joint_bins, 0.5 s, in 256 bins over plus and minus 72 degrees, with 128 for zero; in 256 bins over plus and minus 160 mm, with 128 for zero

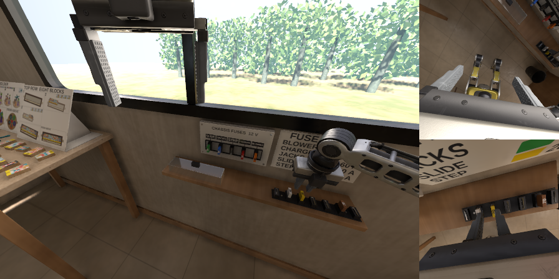R joints 45 73 -45 114 68 -89 62, 418 -371 73, 20 -10 -97, -45 -89 0, 26. L joints 151 15 -110 85 -32 97 -118, 340 36 412, 0 0 -100, 0 -100 0, 110. Torso joints 301. Base. Camera 129 -11 458, 85 -11 -51, -12 -99 0

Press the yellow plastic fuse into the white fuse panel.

129 125 128 117 137 123 119 60 128 128 128 128 128 128 128 255 128 128 128 128
